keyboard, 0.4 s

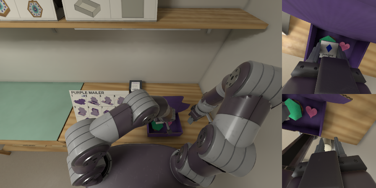R 322 639 288, 0 100 -1, 90 1 43, 35. L 126 707 331, -5 94 33, 99 1 13, 53. Base. Head 0 52. Camera 823, 0 79 61, 100 0 0

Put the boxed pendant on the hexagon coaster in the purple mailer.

L> d1 f8 x9
